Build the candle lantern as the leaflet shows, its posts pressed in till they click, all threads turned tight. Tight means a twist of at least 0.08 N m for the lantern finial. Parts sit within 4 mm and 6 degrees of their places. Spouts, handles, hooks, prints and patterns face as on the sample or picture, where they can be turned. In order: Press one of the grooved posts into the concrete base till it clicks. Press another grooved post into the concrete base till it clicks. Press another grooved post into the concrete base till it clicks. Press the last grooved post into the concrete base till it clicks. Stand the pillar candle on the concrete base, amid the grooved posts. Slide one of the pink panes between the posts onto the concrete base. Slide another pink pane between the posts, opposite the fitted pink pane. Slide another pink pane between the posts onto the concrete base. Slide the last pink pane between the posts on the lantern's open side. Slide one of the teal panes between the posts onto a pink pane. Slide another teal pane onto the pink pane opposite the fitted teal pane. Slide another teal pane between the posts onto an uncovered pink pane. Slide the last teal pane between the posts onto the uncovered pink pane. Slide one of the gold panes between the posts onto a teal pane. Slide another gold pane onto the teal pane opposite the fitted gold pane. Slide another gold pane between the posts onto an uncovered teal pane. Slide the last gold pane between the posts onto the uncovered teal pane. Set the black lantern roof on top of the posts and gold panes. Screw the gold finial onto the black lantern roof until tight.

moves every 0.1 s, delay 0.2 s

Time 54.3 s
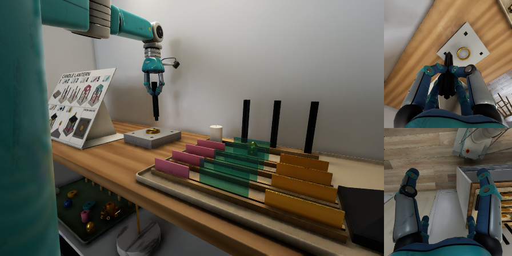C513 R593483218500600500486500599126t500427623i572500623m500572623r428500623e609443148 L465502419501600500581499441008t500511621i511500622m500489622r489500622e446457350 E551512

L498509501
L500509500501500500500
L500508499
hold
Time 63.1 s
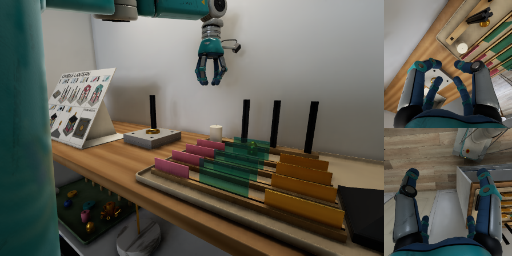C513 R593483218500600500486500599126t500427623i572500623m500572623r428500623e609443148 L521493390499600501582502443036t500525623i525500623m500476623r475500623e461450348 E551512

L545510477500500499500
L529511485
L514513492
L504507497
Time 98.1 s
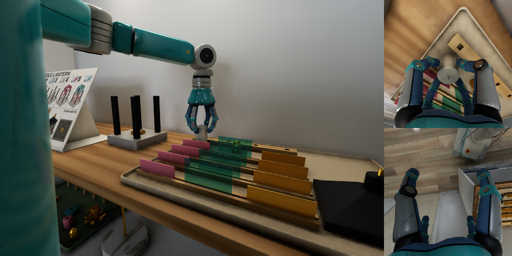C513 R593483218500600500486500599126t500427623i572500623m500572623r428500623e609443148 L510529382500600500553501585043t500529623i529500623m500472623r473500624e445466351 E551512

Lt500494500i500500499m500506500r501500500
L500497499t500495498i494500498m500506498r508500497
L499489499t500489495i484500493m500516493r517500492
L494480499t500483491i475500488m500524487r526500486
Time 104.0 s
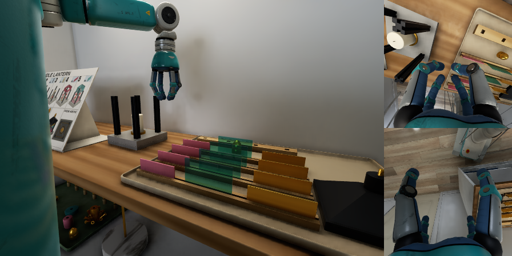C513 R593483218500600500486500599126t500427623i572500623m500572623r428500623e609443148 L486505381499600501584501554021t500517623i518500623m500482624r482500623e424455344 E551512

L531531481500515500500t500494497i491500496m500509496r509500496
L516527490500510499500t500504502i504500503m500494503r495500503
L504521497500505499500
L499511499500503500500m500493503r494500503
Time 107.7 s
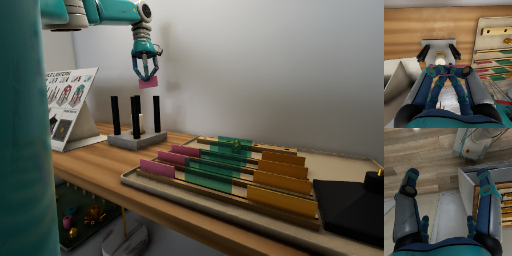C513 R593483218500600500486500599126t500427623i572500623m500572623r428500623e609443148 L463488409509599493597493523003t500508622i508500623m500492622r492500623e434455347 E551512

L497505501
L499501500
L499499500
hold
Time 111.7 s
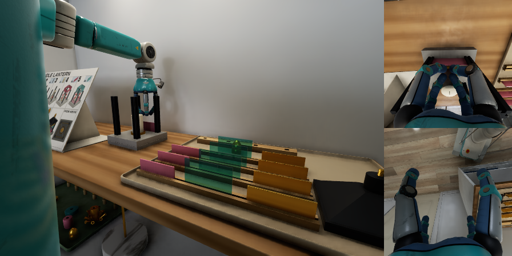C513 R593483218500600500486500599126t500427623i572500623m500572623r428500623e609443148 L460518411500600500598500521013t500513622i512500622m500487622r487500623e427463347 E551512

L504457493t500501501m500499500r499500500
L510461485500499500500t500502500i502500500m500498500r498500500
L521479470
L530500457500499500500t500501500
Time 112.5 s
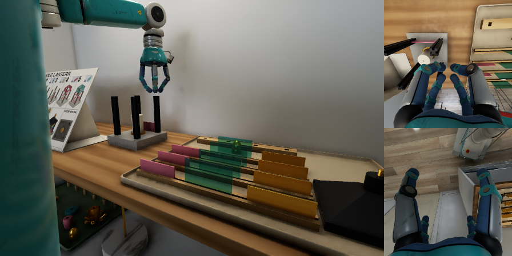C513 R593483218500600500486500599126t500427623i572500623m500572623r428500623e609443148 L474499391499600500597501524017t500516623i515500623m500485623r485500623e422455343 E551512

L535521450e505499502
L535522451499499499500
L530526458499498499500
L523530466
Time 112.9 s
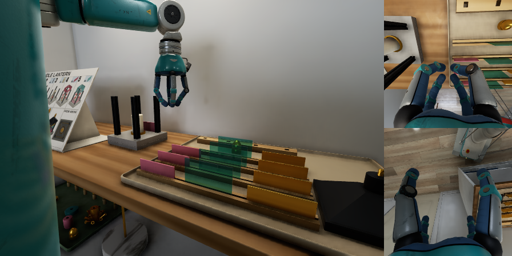C513 R593483218500600499486500599126t500427623i572500623m500572623r428500623e609443148 L490509368499600501597501525018t500516623i515500623m500484623r485500623e422454342 E551512

L513528480
L504523493
L500512499
L499503500
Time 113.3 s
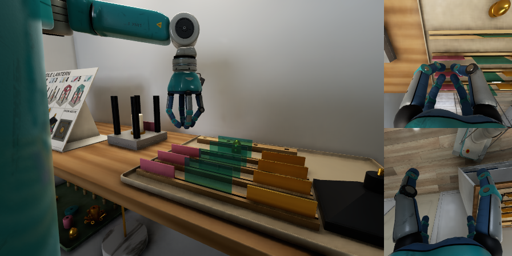C513 R593483218500600500486500599126t500427623i572500623m500572623r428500623e609443148 L498521356499600500597501526018t500516623i515500623m500484623r485500623e427458345 E551512

L499499500
hold
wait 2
L500507500
L500516500
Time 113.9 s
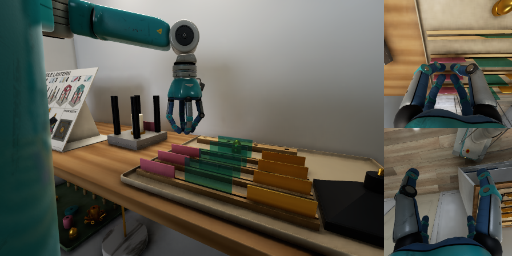C513 R593483218500600500486500599126t500427623i572500623m500572623r428500623e609443148 L498524356500600500596500526018t500516623i515500623m500484623r485500623e427459346 E551512

L499521500
L499521500t500496500i496500500m500504500r504500500
L499518499i495500500
L500513500t500495500m500505500r505500500
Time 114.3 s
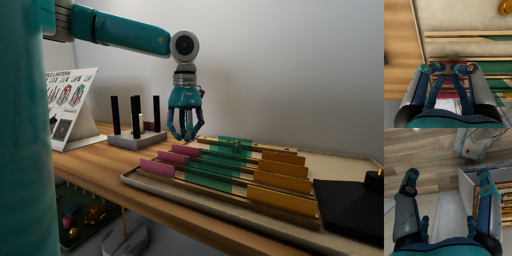C513 R593483218500600500486500599126t500427623i572500623m500572623r428500623e609443148 L498530356500600500596500526018t500516623i515500623m500484623r485500623e428460346 E551512

L500506500t500495500i495500500m500505500r505500500
Lt500496500i495500500m500505500r505500500
Lt500501500i495500500m500505500r503500500
L499499499t500498499i496500498m500504498r504500498
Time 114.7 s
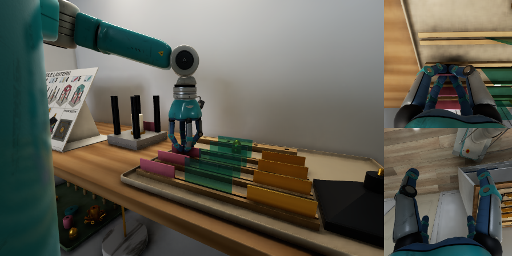C513 R593483218500600500486500599126t500427623i572500623m500572623r428500623e609443148 L498536356500600500596500526008t500510623i511500623m500489623r489500623e429463347 E551512

L499498499t500493496i491500494m500510494r510500494
L499490500t500488493i485500490m500515490r515500490
L500480500t500488493i484500490m500516490r516500490
L499471500r515500491
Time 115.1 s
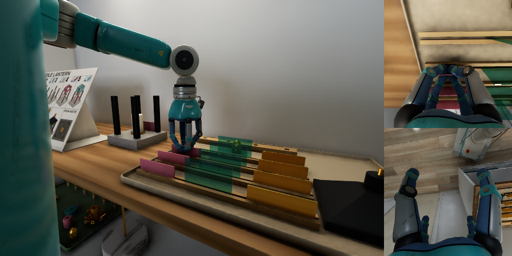C513 R593483218500600500486500599126t500427623i572500623m500572623r428500623e609443148 L498536356500600500596500526005t500510623i509500623m500491623r491500623e429463347 E551512

L497463499499500499500t500490495
L490455500
L479451502499501498500
L465458507499501498500
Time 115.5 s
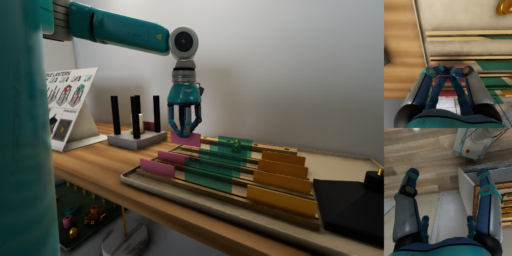C513 R593483218500600500486500599126t500427623i572500623m500572623r428500623e609443148 L498524356500600499597500526003t500508622i508500623m500492623r492500622e427459346 E551512

L453468514499501498500
L449473521499501498500
L451474525499501498500
L454474528499501499500
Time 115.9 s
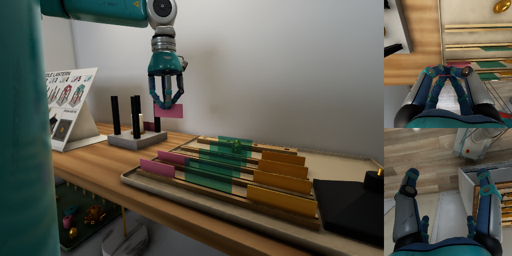C513 R593483218500600500486500599126t500427623i572500623m500572623r428500623e609443148 L484507360503600498597497525003t500508623i508500623m500492623r492500622e414452337 E551512

L455474531499501499500
L457475534499501498500
L460476535
L470481533499501499500
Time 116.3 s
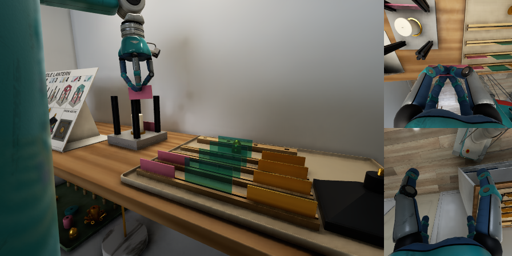C513 R593483218500600500486500599126t500427623i572500623m500572623r428500623e609443148 L463496372506600496597495524003t500508623i508500623m500492623r492500622e404449328 E551512

L479487529
L487498519
L493507508500500500500
L496509503
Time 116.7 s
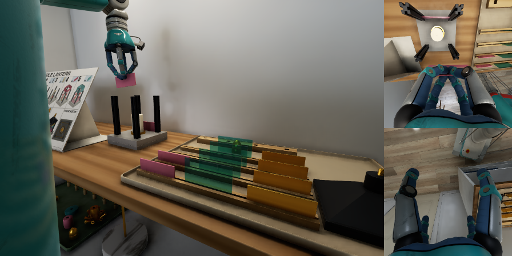C513 R593483218500600500486500599126t500427623i572500623m500572623r428500623e609443148 L450488387509599494597493523003t500508623i508500623m500492623r492500622e407450331 E551512

L497508502
L498505501t500490494i485501491r514501492
L499501500
hold
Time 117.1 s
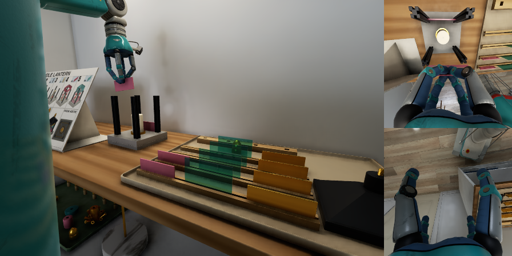C513 R593483218500600500486500599126t500427623i572500623m500572623r428500623e609443148 L448491390509599494597493523003t500508623i508500623m500492623r492500622e407450331 E551512

hold
L498503500
L497507500
L496508501
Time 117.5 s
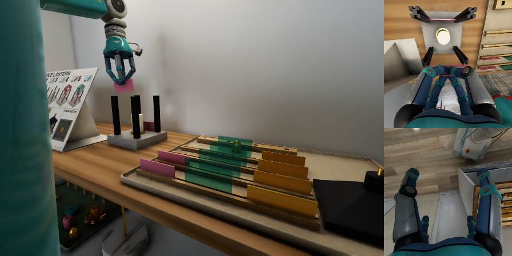C513 R593483218500600500486500599126t500427623i572500623m500572623r428500623e609443148 L448492390509599494597493523003t500508622i508500623m500492623r492500622e407450331 E551512

L496507502
L498506500502500502500
L500505499503500504500i485501491r514501492
L501505498503500504500i485501491r514501492
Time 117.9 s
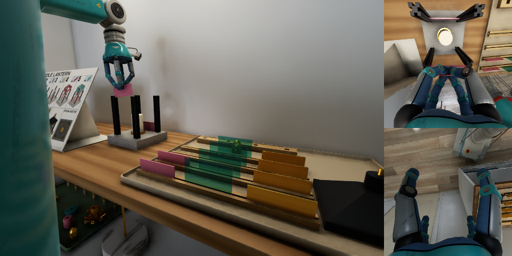C513 R593483218500600500486500599126t500427623i572500623m500572623r428500623e609443148 L446496391508599494597493523003t500508622i508500623m500492623r492500622e407450331 E551512

L501507499503500504500i485501491r514501492
L501512499502500504500i485501491r514501492
L501519498501500504500i485501491r514501492
L500527499501500502500i485501491r514501492
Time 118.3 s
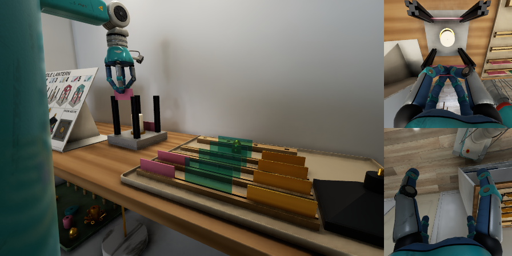C513 R593483218500600500486500599126t500427623i572500623m500572623r428500623e609443148 L447499390503600498597498522003t500508622i508500622m500492623r492500622e406450330 E551512

L500532500i485501491r514502492
L500535500i485502491r514502492
L499536500i485502491r514502492
L499533500i485502491r514502492
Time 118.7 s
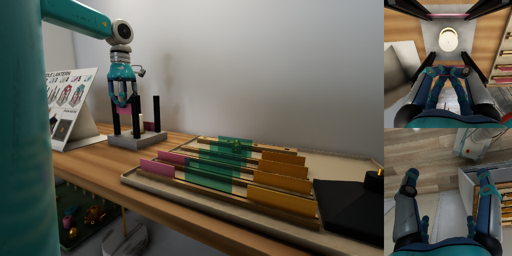C513 R593483218500600500486500599126t500427623i572500623m500572623r428500623e609443148 L447512390499600500597501523003t500508622i508500623m500492623r492500622e406450331 E551512

L500528500i485502491r514502492
L500521499i485502491r514502492
L499514500i485502491r514502492
L499506500i485502491r514502492
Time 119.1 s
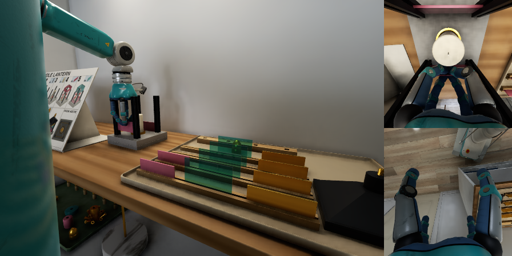C513 R593483218500600500486500599126t500427623i572500623m500572623r428500623e609443148 L447527390499600499597501522003t500508622i508500622m500492623r492500622e408452332 E551512

L499501500i485502491r514502492
Li485502491r514502492
Li485502491r514502492
Lt500492495i489501493m500511493r511501494
Lt500497499i496501498m500504498r504501498
L499500500t500501500i501500500m500499500r499500500
Lt500502500i502500500m500498500r498500500
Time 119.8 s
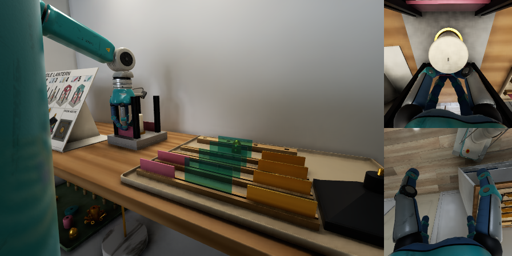C513 R593483218500600500486500599126t500427623i572500623m500572623r428500623e609443148 L447529390499600500597501522003t500508622i508500623m500492623r492500622e408453333 E551512

L499497500t500503500i503500500m500497500r497500500
L499487499t500504500i504500500m500497500r496500500
L499476499m500497500
L499465499
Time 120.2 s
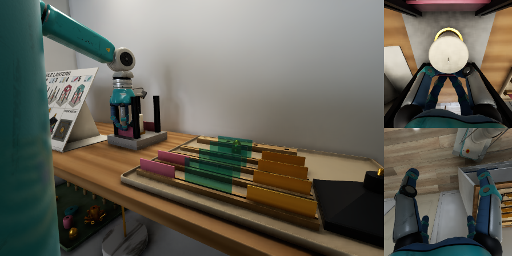C513 R593483218500600500486500599126t500427623i572500623m500572623r428500623e609443148 L447529390499600500597501522008t500510623i510500623m500489623r490500623e408453333 E551512

L500457500t500501500i502500500m500498500
L500455500t500501500r499500500
L500455499
L503456495
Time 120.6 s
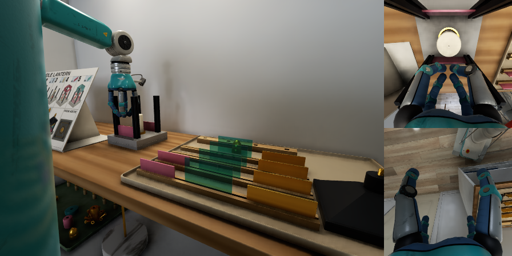C513 R593483218500600500486500599126t500427623i572500623m500572623r428500623e609443148 L447516390499600500597501522013t500514623i513500623m500487623r487500623e406451331 E551512

L509460489t500502500i502500500m500498500r498500500
L524479475500499500500
L537499462m500499500
L542512456500499500500
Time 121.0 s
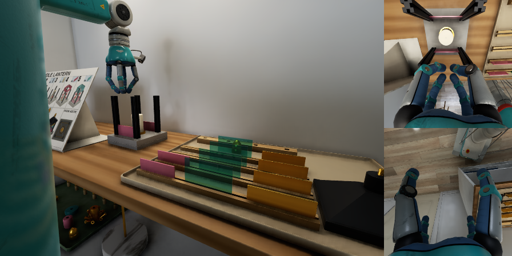C513 R593483218500600500486500599126t500427623i572500623m500572623r428500623e609443148 L449497388499600500597501522015t500515623i514500623m500486623r486500623e406449329 E551512

L542518456
L542520456499499499500
L541520456499498499500
L542522456
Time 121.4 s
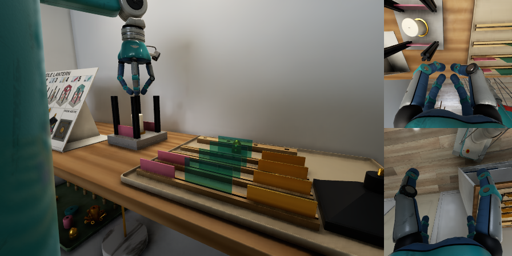C513 R593483218500600500486500599126t500427623i572500623m500572623r428500623e609443148 L466501369499600501597501524018t500516623i516500623m500484623r484500623e406448329 E551512

L540524458500499500500
L534527465
L525529474499499500500e521513518
L513527485
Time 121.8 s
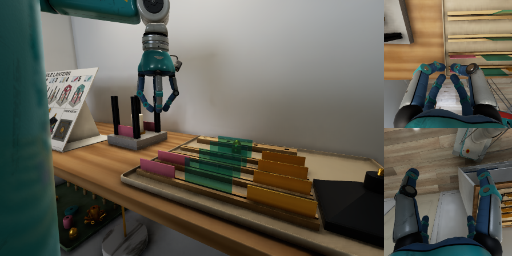C513 R593483218500600500486500599126t500427623i572500623m500572623r428500623e609443148 L484511350499600500597501525018t500516623i516500623m500484623r484500623e413453337 E551512

L504521495500499499500
L500512499
hold
hold
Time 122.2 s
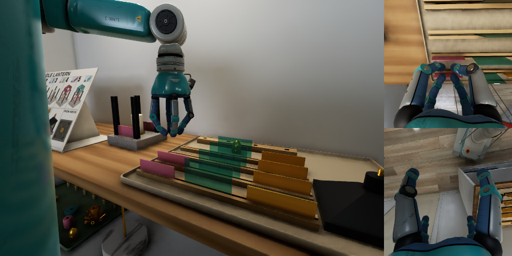C513 R593483218500600500486500599126t500427623i572500623m500572623r428500623e609443148 L491523343499600500596501527018t500516623i516500623m500484623r484500623e419458342 E551512

L499507500
L499516500
L499521500
L500521500t500496500i496500500m500504500r504500500
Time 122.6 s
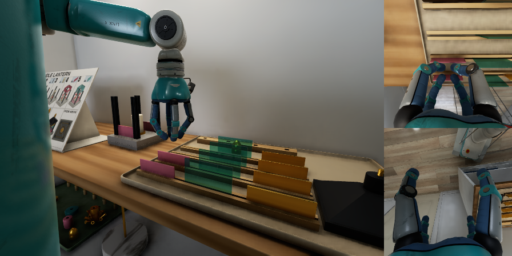C513 R593483218500600500486500599126t500427623i572500623m500572623r428500623e609443148 L491525343500600500596500527018t500516623i516500623m500484623r484500623e420458342 E551512

L500518499
L500513500t500495500i496500500m500505500r504500500
L499506500t500495500i495500500m500505500r505500500
Lt500496500i495500500m500505500r505500500
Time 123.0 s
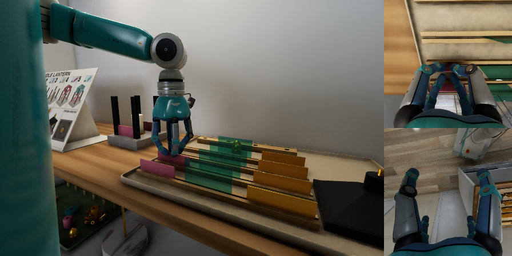C513 R593483218500600500486500599126t500427623i572500623m500572623r428500623e609443148 L491534343500600499596501527013t500513623i514500623m500487623r486500623e421461344 E551512

L499499499t500495500i495500500m500505500r505500500
Lt500501500m500500499r500500499
Lt500496497i494500496m500507496r507500496
Lt500491494i488500492m500513492r513500492
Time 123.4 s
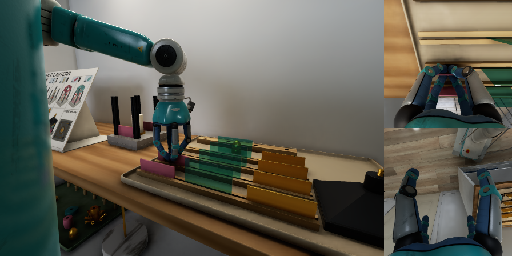C513 R593483218500600500486500599126t500427623i572500623m500572623r428500623e609443148 L491536343500600500596500527006t500510624i510500624m500490624r490500624e421462344 E551512

L500494500t500488493i484500490m500517490r517500490
L500484500i485500491
L499474501501495499500r515500491
L498468503501487499500
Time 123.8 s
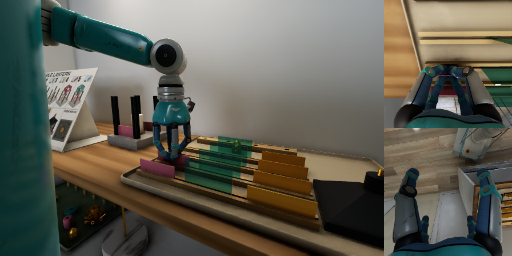C513 R593483218500600500486500599126t500427623i572500623m500572623r428500623e609443148 L491536343500600500596500527003t500508622i508500622m500492623r492500622e421462344 E551512

L494465510501479499500
L489463520501474499500
L485464528501471499500
L482466534501470498500
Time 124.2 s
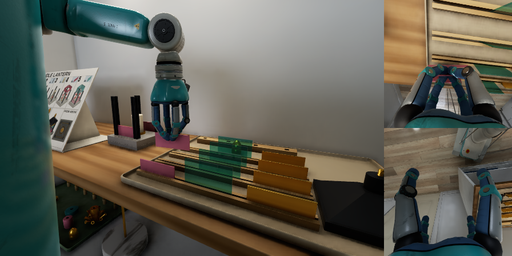C513 R593483218500600500486500599126t500427623i572500623m500572623r428500623e609443148 L490523345501600501590499544002t500508622i508500622m500492622r492500622e418457341 E551512

L480469538501470498500
L478471541501470498500
L478472543501470498500
L478472543501470497500
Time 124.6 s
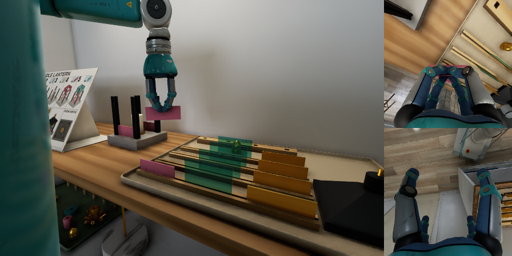C513 R593483218500600500486500599126t500427623i572500623m500572623r428500623e609443148 L484510358502600503566496575002t500508622i508500622m500492622r492500622e412452336 E551512

L478473542501470497500
L477473542501470497500
L479476539501473497500
L482479534501476498500
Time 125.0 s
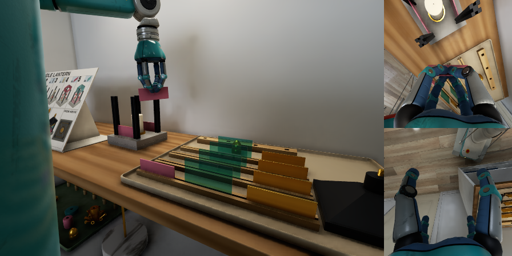C513 R593483218500600500486500599126t500427623i572500623m500572623r428500623e609443148 L473497379504600506519494598002t500508622i508500622m500492622r492500622e412452335 E551512

L487488523501481499500
L493500510501489499500
L496507501501495499500
L496509497500498500500
